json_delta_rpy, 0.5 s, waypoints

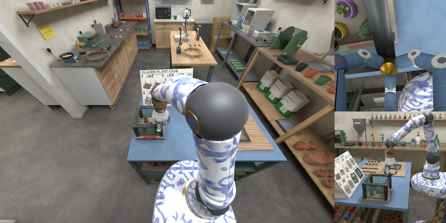R 398 188 1043, 0 1 -100, -64 -77 -1, 19, tips 0 -19 132, 15 7 132, -15 9 132. Base. Head 0 49. Camera 19 151 1604, 66 0 -75, 0 -100 0

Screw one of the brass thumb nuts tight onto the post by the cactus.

{"arm": {"position": {"x": -2.0, "y": 1.0, "z": -0.2}, "rotation": {"roll": -0.6, "pitch": 0.4, "yaw": -16.5}, "grip": 0.03, "thumb": {"thumb_x": 0.0, "thumb_y": 8.1, "thumb_z": -4.4}, "index": {"index_x": -11.6, "index_y": -5.5, "index_z": -7.1}, "middle": {"middle_x": 10.3, "middle_y": -9.1, "middle_z": -9.0}}, "base": {"forward": 0.0, "left": 0.1, "turn_left": 0.0}, "head": {"pan": -0.1, "tilt": 0.0}}
